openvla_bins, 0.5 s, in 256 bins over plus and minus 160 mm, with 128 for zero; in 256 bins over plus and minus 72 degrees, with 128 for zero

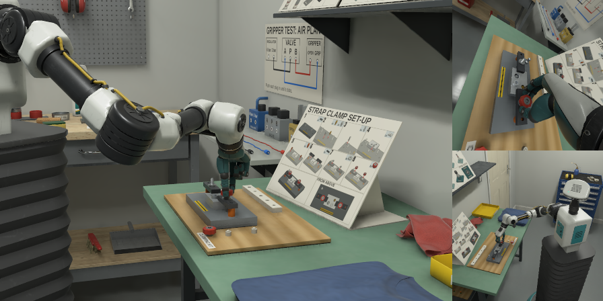R 2 102 1506, -1 98 18, 14 -18 97, 23, tips 15 28 125, 24 66 125, 5 66 125, -10 41 57, -22 41 52. Base. Camera 481, 0 -98 -19

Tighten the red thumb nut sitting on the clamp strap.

128 127 128 129 212 144 22 128 128 128 128 128 128 128 128 128 128 129 127 128 129 127 128 128 128
